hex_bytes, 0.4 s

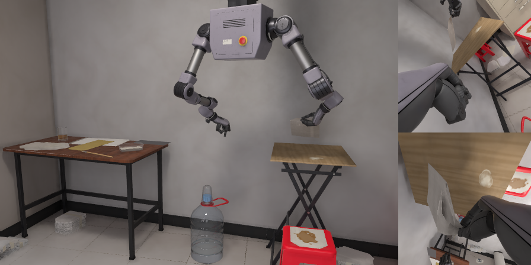R 628 245 1930, -73 14 67, 10 99 -9, 0, tips 14 38 125, 21 51 126, 5 51 127, -11 47 122, -28 49 110. L 173 375 2138, 16 94 29, -99 15 7, 0, tips 21 -44 80, 20 -45 124, 5 -44 75, -11 -40 66, -27 -37 60. Base. Camera 1279, 0 17 99, 100 0 0

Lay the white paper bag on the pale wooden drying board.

800800800800800800FFF800800800800800800800800800800800800800800800800800800800800800FFF8008008008008008008008008008008008008008008008E351E846
